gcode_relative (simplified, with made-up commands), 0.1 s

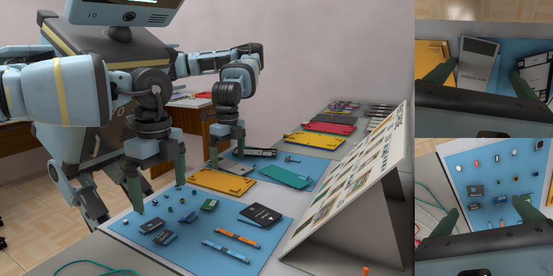R 490 -225 835, 0 0 -100, -1 100 0, 110. L 443 114 771, 0 0 -100, 20 98 0, 110. Base. Camera 855 -558 1098, -56 77 -31, 82 58 -5

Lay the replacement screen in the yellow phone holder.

T2 G91 G1 X0.0 Y0.0 Z0.0 A0.0 B0.0 C0.0 S70.0
